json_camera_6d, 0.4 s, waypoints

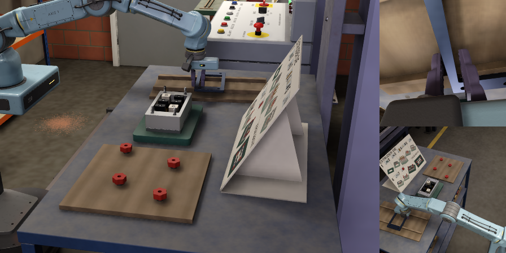R 19 -149 1682, 0 90 43, 99 5 -10, 20. Base. Camera 615, 0 -90 -43
{"arm": {"position": [0.019, -0.149, 1.682], "rotation": [0.106, -0.429, 0.897, 0.994, 0.047, -0.095], "gripper": 0.020}, "base": [0.000, 0.000, 0.000]}

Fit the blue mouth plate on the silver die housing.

{"arm": {"position": [0.020, -0.150, 1.682], "rotation": [0.102, -0.429, 0.897, 0.995, 0.044, -0.092], "gripper": 0.020}, "base": [0.000, 0.000, 0.000]}
